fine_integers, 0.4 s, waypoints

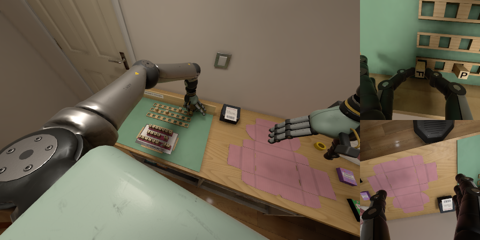R 437 -213 375, 0 0 -100, 0 100 0, 126, tips 0 -75 145, 23 74 147, 0 74 147, -23 74 147. L 673 236 64, 1 -8 -100, -14 99 -8, 13, tips 0 16 145, 23 -96 135, 0 -15 146, -23 -93 137. Base. Head 28 53. Camera 122 35 712, 53 28 -80, 47 -88 0
43668,-21265,37523,-7,-31388,-7,12610,0,-7531,14509,2303,7365,14673,0,7365,14673,-2303,7365,14673,67346,23573,6381,-2261,31297,-1328,1320,0,1636,14471,2303,-9623,13450,0,-1454,14613,-2303,-9340,13683,0,0,0,4877,9185

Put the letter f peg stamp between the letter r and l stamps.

43631,-21296,37534,-7,-31385,-11,12610,0,-7528,14510,2303,7360,14675,0,7360,14675,-2303,7360,14675,65250,23914,10381,-658,31412,-1317,0,0,855,14210,2303,-8767,14085,0,-306,14194,-2303,-8429,14212,-10,8,-4,4872,9185
